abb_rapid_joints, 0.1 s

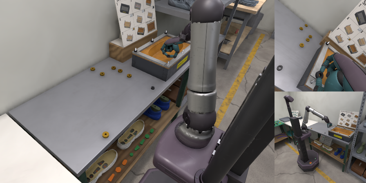R joints 37 22 -31 97 54 60 -92, 379 -364 986, 0 0 -100, 100 1 0, 8, tips 18 31 107, 18 62 108, 7 45 64, -10 41 58, -22 41 52. Torso joints 601. Base. Camera -1 533 1509, 41 -65 -64, -81 -58 7
MoveAbsJ [37.4,21.8,-30.7,96.6,53.9,59.6,-92.1], vmax, fine, tool0;
g_MoveTo 7.8;
Set_thumb [18.0,30.6,106.5];
Set_index [18.0,61.8,108.0];
Set_middle [6.6,44.9,64.3];
Set_ring [-9.8,41.5,57.7];
Set_little [-21.6,41.0,52.1];
Set_torso [601.4];
Set_base [0.0,0.0,0.0];

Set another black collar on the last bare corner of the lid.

MoveAbsJ [38.7,22.9,-30.9,95.4,54.3,60.4,-92.6], vmax, fine, tool0;
g_MoveTo 0.0;
Set_thumb [17.6,32.2,105.2];
Set_index [18.9,56.6,105.7];
Set_middle [6.6,45.0,64.3];
Set_ring [-9.9,41.6,57.5];
Set_little [-21.3,41.0,52.1];
Set_base [-0.1,-0.1,0.0];
